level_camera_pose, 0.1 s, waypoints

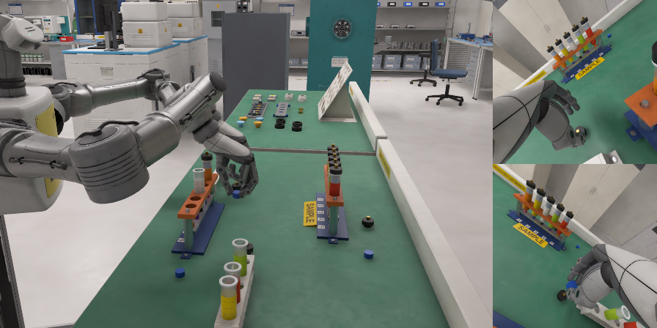R -23 415 1005, 1 100 0, 99 -1 -14, 12, tips 16 35 133, 26 63 135, 6 64 135, -11 47 60. L -45 475 1335, 0 100 0, -99 0 14, 44, tips 14 -21 134, 26 -81 135, 7 -81 135, -11 -43 71. Base. Camera 567, 0 33 94, 100 0 0
R494604501501600500599499486012t500500500i500500500m500500500r500500500 L489619584500600500401500514044t500500500i500500500m500500500r500500500 B500500500

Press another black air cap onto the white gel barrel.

R483596515500600500599500487001t502519493i498491497m500492496r500499500 L492627590500600501401500515044t500499500r500499499
